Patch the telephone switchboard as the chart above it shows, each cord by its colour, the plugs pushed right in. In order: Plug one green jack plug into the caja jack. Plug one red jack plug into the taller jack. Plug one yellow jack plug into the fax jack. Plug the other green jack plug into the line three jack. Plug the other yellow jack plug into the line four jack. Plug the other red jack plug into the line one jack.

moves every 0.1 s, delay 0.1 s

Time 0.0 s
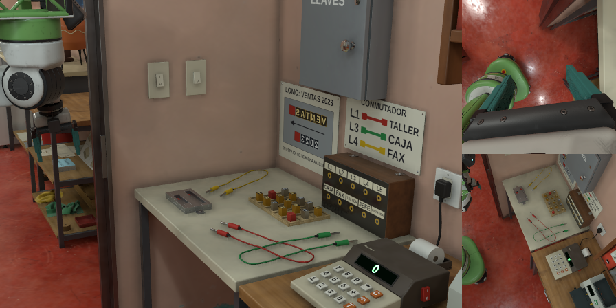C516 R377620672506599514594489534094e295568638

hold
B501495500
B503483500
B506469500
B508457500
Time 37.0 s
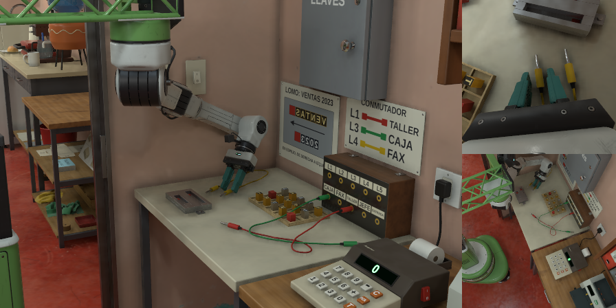C516 R497661718464576445416500555030e455585707

R500500500500500500470
hold
hold
hold
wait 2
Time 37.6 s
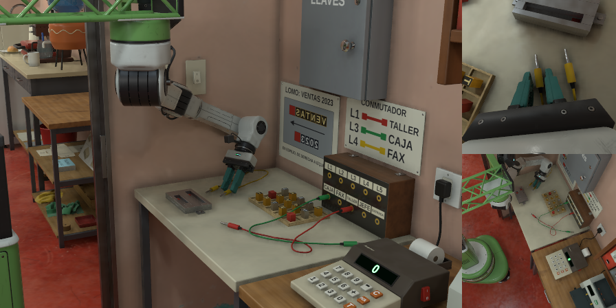C516 R497662718464576445416500555020e455585707

hold
hold
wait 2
R501488501
R501475501500501500500
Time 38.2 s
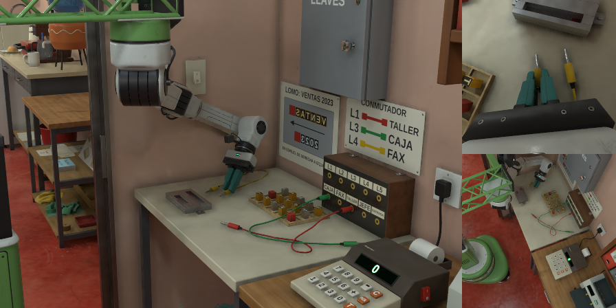C516 R497662718464576445416500555012e455585707

R496465493500506500500
R489463482500511500500e478470508
R479473469500515500500e472469507
R472486459499517501500
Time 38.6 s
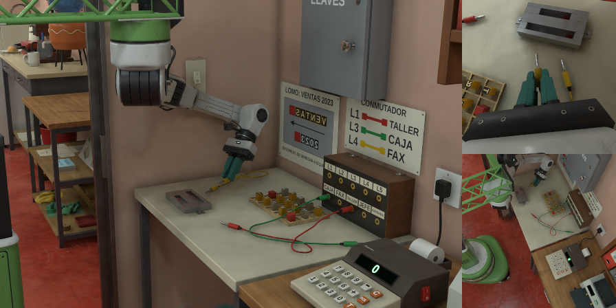C516 R496651716461576448420500560012e449576709

R469496453498519501500
R470498453499519500500e473502498
R470499454499520500500
R471499454499520501500e482506497
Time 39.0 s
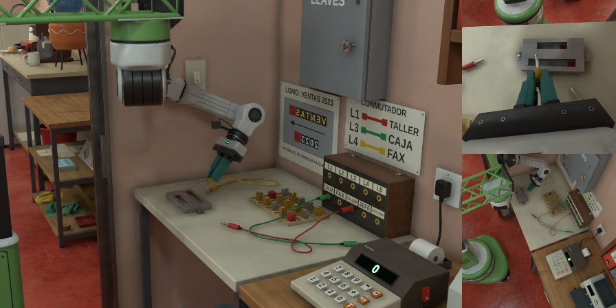C516 R483646697448576461440500580012e437571710

R474498457499520501500e489507497
R478498461500519500500e496505498
R483497466500519500500e504499501
R488496470500520500500
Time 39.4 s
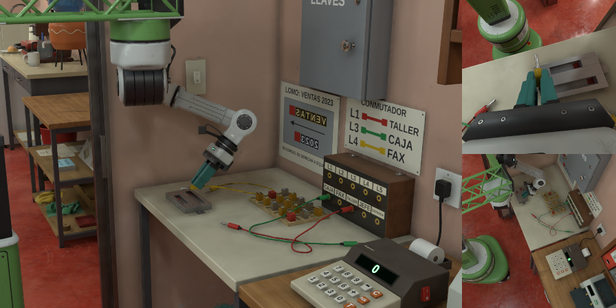C516 R471645679439576478466500594012e432573709

R493494475499520501500
R498493479499519501500
R502493483500519500500
R504493486500520500500
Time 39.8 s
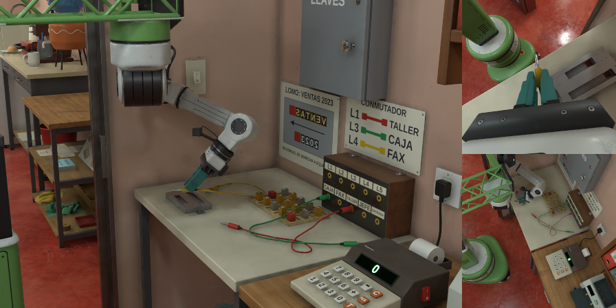C516 R468643668434575496494500600012e439573710

R507493489500520500500
R511492492500519500500
R514491495500519500500
R516491498500519500500
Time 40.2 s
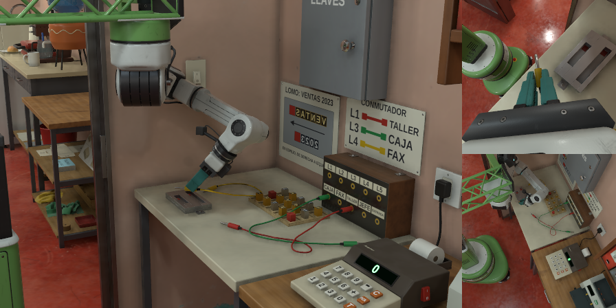C516 R470640664436576513520500598012e452572710

R518491499499520500500e536485496
R520490501500520501500e538478496
R523490503500520500500e540468493
R524490505500519500500
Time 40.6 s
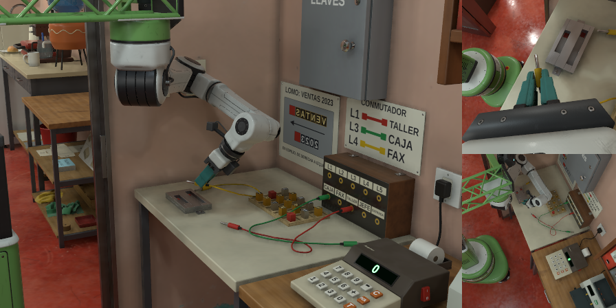C516 R478636663443575533550500587012e467566708

R526490506500519500500e540454486
R527490506500519500500e540449482
R528488506500520500500e530461483
R528489506500520500500e518478489
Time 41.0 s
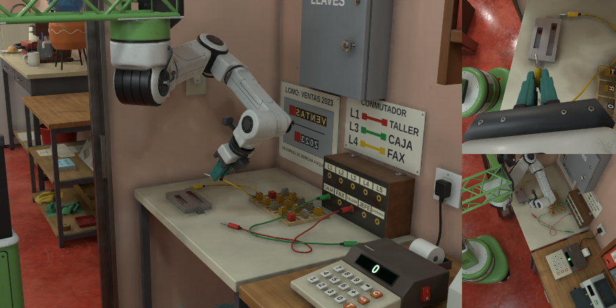C516 R489632665454575548572500569012e484549702

R529490505500520499500e514484490
R530490504500519499500e513485489
R531490503500519500500
R532489502500520500500
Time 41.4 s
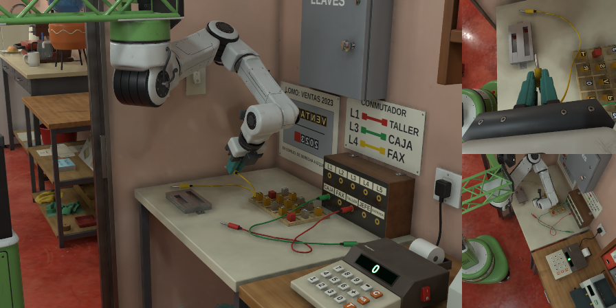C516 R502628667470575558589500546012e490541698

R533490500500520500500
R534490499500520499500
R536490497500520499500
R537490495500520500500
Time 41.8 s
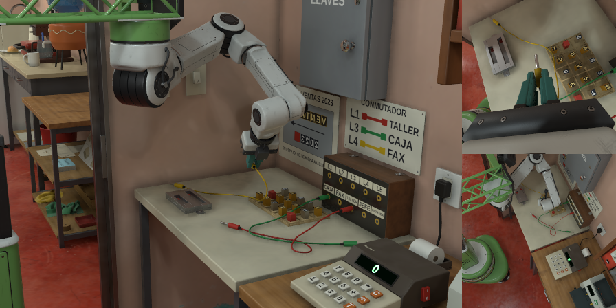C516 R514624668485575564598500522012e495535693

R538491492500519500500e510495491
R539492489500519500500
R542492485500520499500
R544493481500520499500
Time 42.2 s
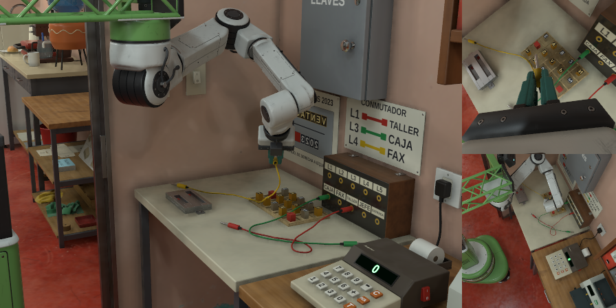C516 R532620664506576565599501490012e499532690

R544495479500520499500
R543497479500520500500
R539502482500520500500e512499489
R534507487500519500500e508501493
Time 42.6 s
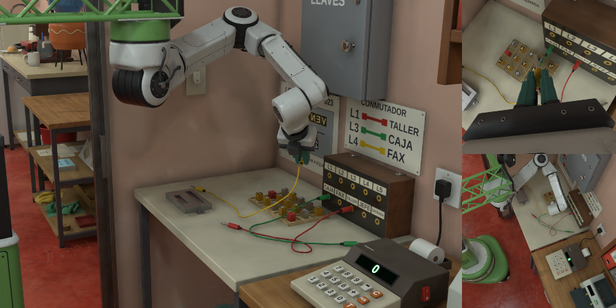C516 R548618657523575562594500465012e505531684

R526513494500518499500e502505500
R518519500499516499500e498509505
R511525505499516500500
R507531510500516500500
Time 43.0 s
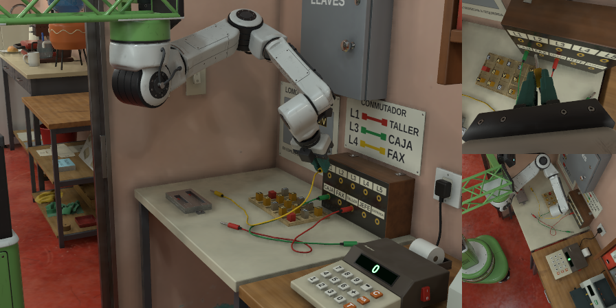C516 R561622652539575554581500441012e507533683

R503535514500516500500
R500538516499515500500
R499539517499515500500
R499538517500515499500e487518514
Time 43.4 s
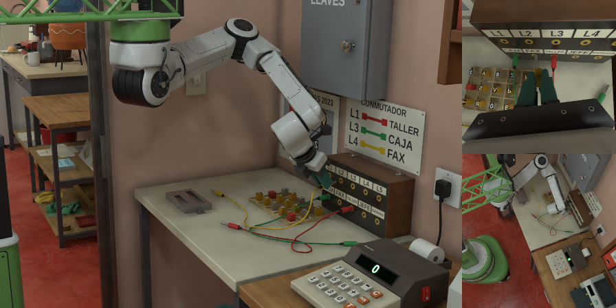C516 R564637658551575542563501422012e503540689

R499533515500513499500
R498526512500511500500
R498515507
hold
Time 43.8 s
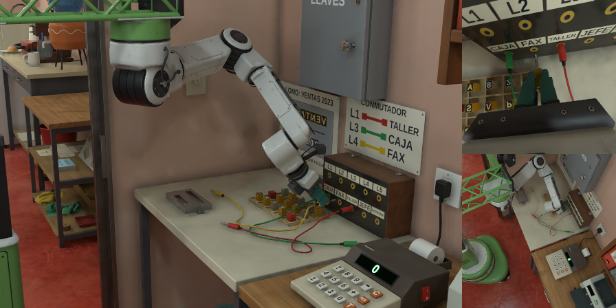C516 R564651663558575532549500413012e498547694

hold
R500499500
hold
hold
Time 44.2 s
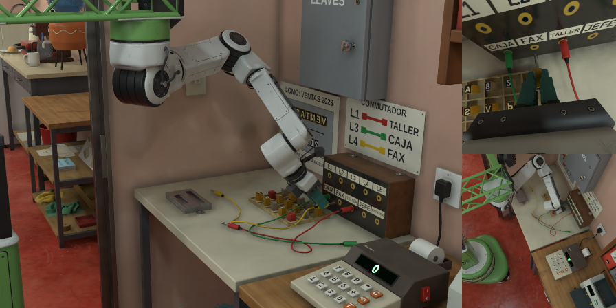C516 R564653665558575530546500411012e498548694

hold
R501499500
hold
R500499500
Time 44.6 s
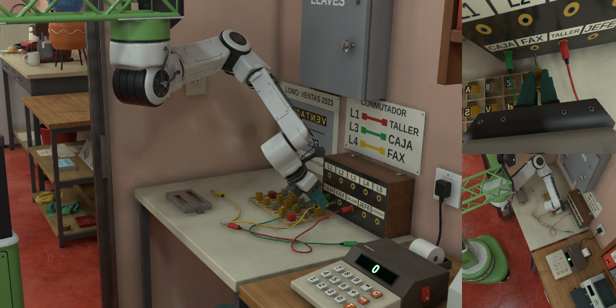C516 R564653665558575530546500411012e498548694

hold
hold
R504500502499502501500
R508501505
R509500506
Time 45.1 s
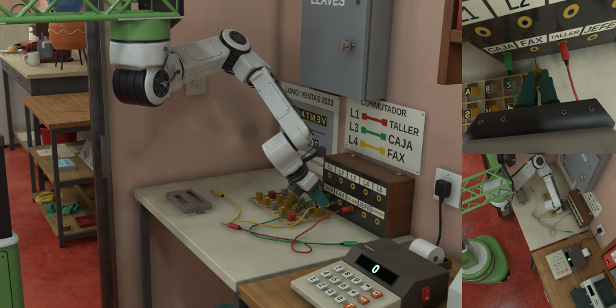C516 R565653665558576529544500410012e498547694

R508500504
R510500504500501500500
R511500505
R512499506
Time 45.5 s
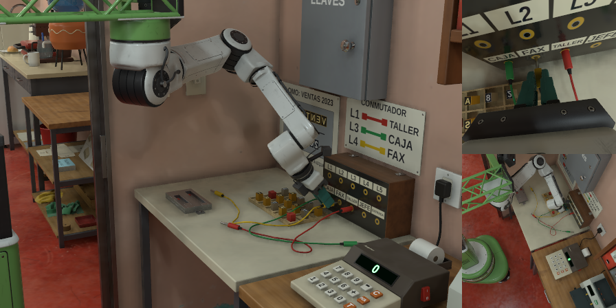C516 R569653668558576528544500410012e499547693

R513499506
R515499507
R517499508
R516499508
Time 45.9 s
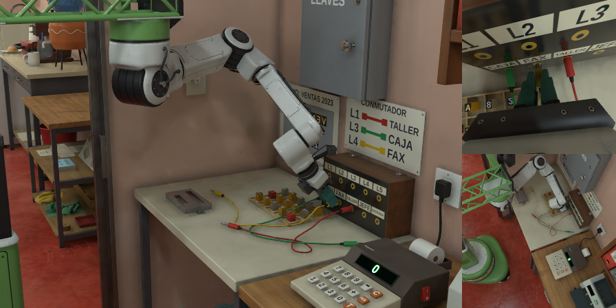C516 R573653669557577528544500410012e500546692

hold
R504499502
R502499500
hold
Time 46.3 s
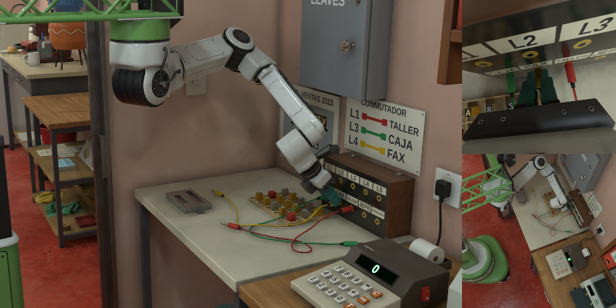C516 R574653670557577528544500410012e500546692

R502499500
hold
hold
R502499500500500499518
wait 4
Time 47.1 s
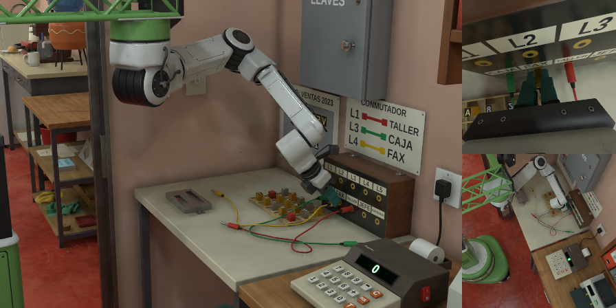C516 R574653670558577528544500410015e500546692

hold
hold
hold
R497495498
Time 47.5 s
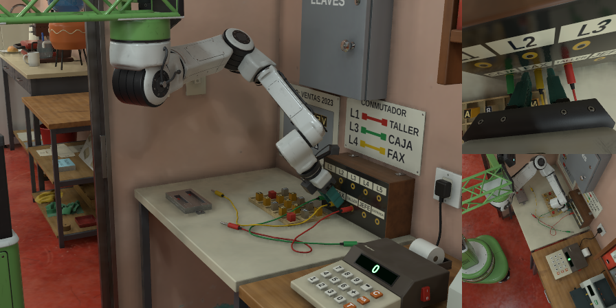C516 R575653670558576528544500410030e500547692

R491486495500501500500
R487477486501503499500
R484473474501505497500
R486479460501509496500
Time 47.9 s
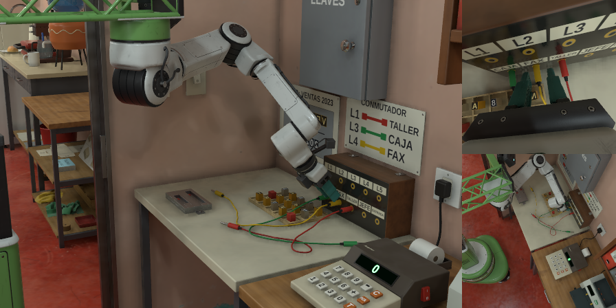C516 R571646666560575527541500409030e498542693

R492491450502514494500
R497502444503516493500
R498508442502517492500
R498510443502517492500e522527486
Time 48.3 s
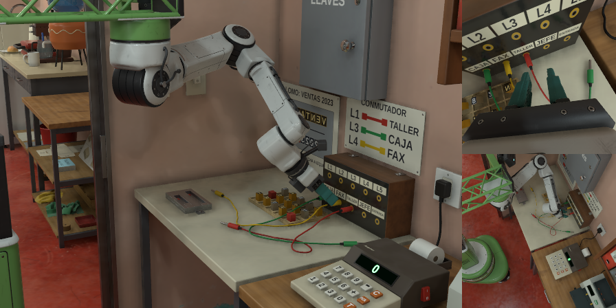C516 R567644645570569516523500403030e501544691

R498511445501516492500
R499510451501514493500
R498508463501511495500
R499506476500507497500
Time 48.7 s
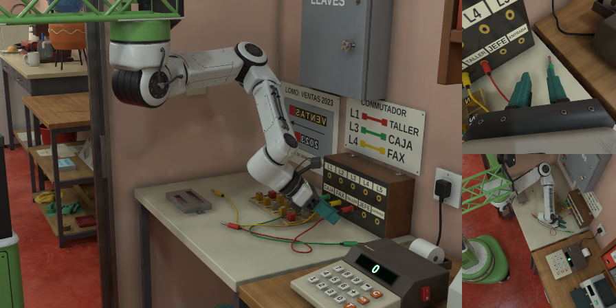C516 R567648625579562502503500400030e509555685

R499502489
hold
hold
hold
R509507500
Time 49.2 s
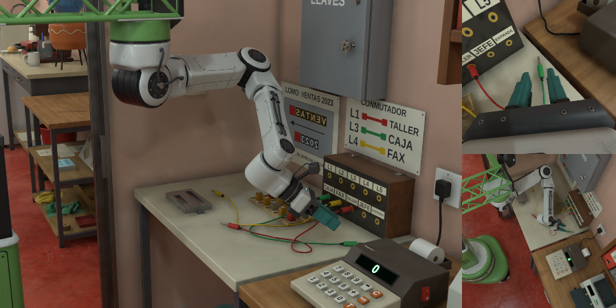C516 R566649619580560497497500400030e512559683

R518515499500498500500
R521519499
R519520499500498501500
R515519500
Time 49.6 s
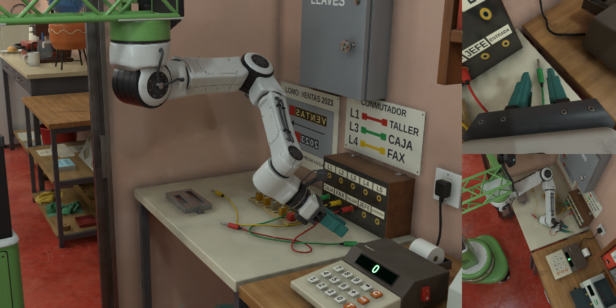C516 R571653618580560498498500400030e514563681

R509517499
R504510500
hold
hold
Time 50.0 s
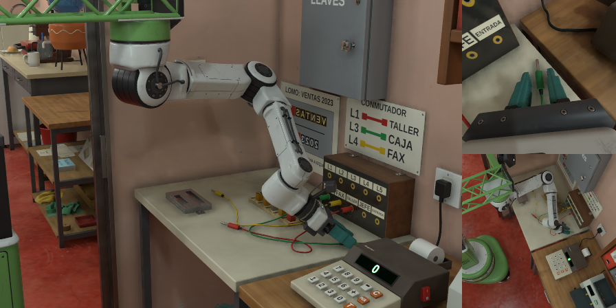C516 R577661618580560499499500400030e516568678

R500499500500500500470
hold
R500500500
hold
hold
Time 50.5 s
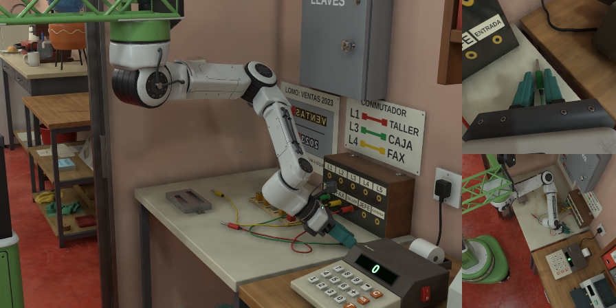C516 R577661618580560499499500400017e516568678

hold
hold
hold
R497488500
R494475501500499500500
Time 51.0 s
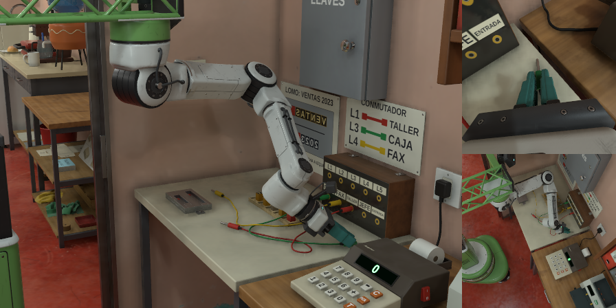C516 R577661618580560499499500400012e516568678

R491462506501497500500
R489456513500494500500
R488458526500489500500
R489465538500484500500
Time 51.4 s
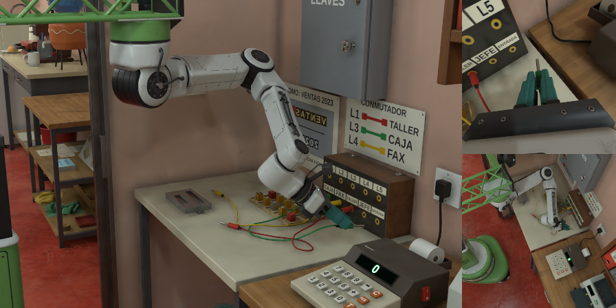C516 R573647621580560503504500400012e513557682

R490472544500481500500e484478512
R491478545500480500500
R493485545501481500500
R496492543501483500500
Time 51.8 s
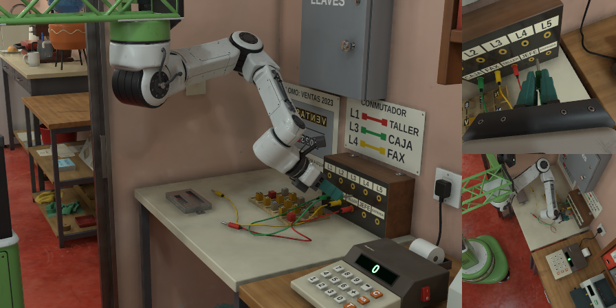C516 R569635638576561523529500404012e506547688

R504502533500488500500
R511510521500494500500
R509510510
hold
